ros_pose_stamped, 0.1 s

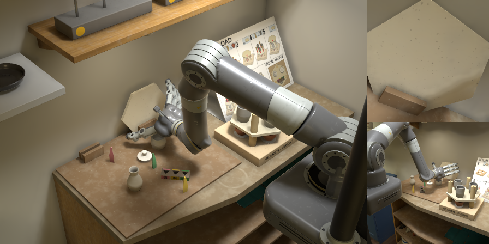R 790 4 107, 98 -12 -18, -2 -87 50, 152, tips 0 -119 156, 30 118 160, 0 118 160, -30 117 161. Base. Camera -350 920 1163, 58 -55 -60, -69 -73 1
pose: {position: {x: 0.7901, y: 0.0036, z: 0.1075}, orientation: {x: 0.751, y: 0.155, z: 0.608, w: 0.205}}
gripper: {position: 0.1523}
thumb: {thumb_x: 0.0000, thumb_y: -0.1194, thumb_z: 0.1557}
index: {index_x: 0.0303, index_y: 0.1183, index_z: 0.1601}
middle: {middle_x: 0.0000, middle_y: 0.1182, middle_z: 0.1603}
ring: {ring_x: -0.0303, ring_y: 0.1170, ring_z: 0.1608}
base: {forward: 0.0000, left: 0.0000, turn_left: 0.000}

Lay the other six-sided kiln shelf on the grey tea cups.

pose: {position: {x: 0.8103, y: 0.0039, z: 0.1036}, orientation: {x: 0.752, y: 0.156, z: 0.607, w: 0.206}}
thumb: {thumb_x: 0.0000, thumb_y: -0.1154, thumb_z: 0.1587}
index: {index_x: 0.0303, index_y: 0.1153, index_z: 0.1621}
middle: {middle_x: 0.0000, middle_y: 0.1152, middle_z: 0.1618}
ring: {ring_x: -0.0303, ring_y: 0.1146, ring_z: 0.1623}
base: {forward: -0.0002, left: 0.0000, turn_left: 0.000}
